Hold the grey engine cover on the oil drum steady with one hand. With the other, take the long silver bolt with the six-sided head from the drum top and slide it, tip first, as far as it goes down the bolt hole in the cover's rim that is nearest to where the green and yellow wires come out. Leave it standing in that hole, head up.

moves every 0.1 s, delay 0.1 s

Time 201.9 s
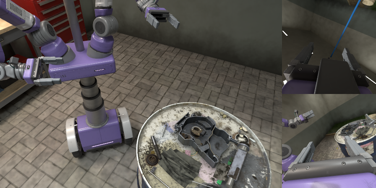C544 R420621412599507514511530405094e348559449 L530591451540507409589519541094e455544540

hold
R500502500 L500502500
R500507500e500507500 L500507500e500507500
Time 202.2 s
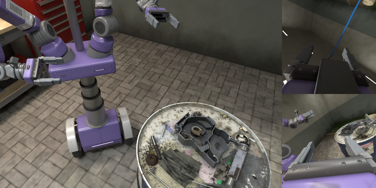C544 R420621412599507514511530405094e348559449 L530591451540507409589519541094e456544540

R500514500e500514501 L500514500e499515500
R500519500e500520501 L500520500e500520500
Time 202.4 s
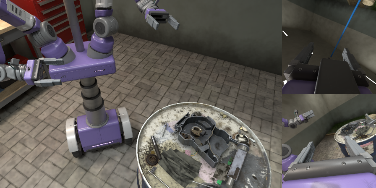C544 R420623412599507514511530405094e348560449 L530593451540507409589519541094e456545540

R500523500e500522498 L500523500e502521499
R500525500e500523497 L500525500e503520499
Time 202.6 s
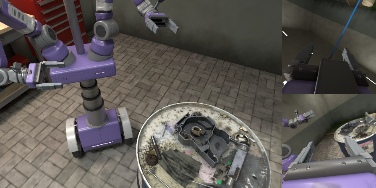C544 R420628412599507514511530405094e348564449 L530598451540507409589519541094e456549540

R500523500e500521498 L500522500e502520499
R500520500e500520500 L500520500e501520500
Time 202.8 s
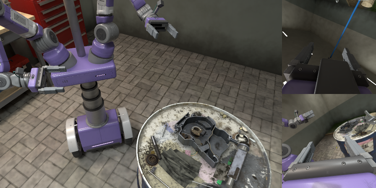C544 R420635412599507514511530405094e348572448 L530605451540507409589519541094e456556539

R500519500e500520500 L500520500e500520500
R500519500e500520501 L500520500e500520500
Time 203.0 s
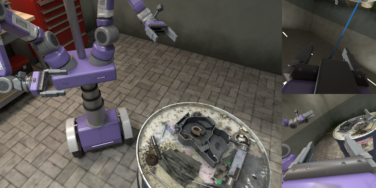C544 R419639412599507514511530405094e348576448 L530609452540507409589519541094e457561539

R500520500e500520501 L500519500e499520500
R500520500e500520500 L500520500e500520500
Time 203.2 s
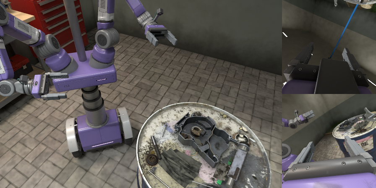C544 R420644412599507514511530405094e348581448 L530614451540507409589519541094e456565539

R500520500e500520500 L500520500e500520500
R500520500e500520500 L500520500e500520500
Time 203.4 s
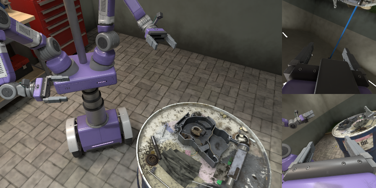C544 R419647412599507514511530405094e348583448 L530617452540507409589519541094e456567539

R500520500e500520500 L500519500e499520500
R500517500e500519502 L500517500e498520501
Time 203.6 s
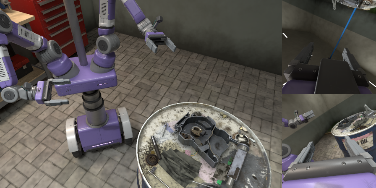C544 R419653412599507514511530405094e348589448 L530623451540507409589519541094e456574539

R500512500e500516505 L500512500e496520503
R500506500e500508504 L500506500e497511502
